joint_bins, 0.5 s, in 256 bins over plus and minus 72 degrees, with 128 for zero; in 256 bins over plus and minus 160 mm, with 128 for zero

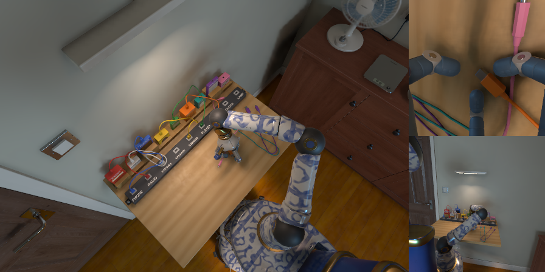R joints 64 54 80 99 137 -99 -139, 405 -111 12, -42 1 -91, 87 -26 -41, 40, tips 0 -28 132, 24 14 132, -25 14 133. Torso joints 399. Base. Camera 271 229 1052, 26 -29 -92, -73 -68 0

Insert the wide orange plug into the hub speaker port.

112 134 121 106 124 121 124 73 128 128 128 128 128 128 128 128 128 128 128 128 128
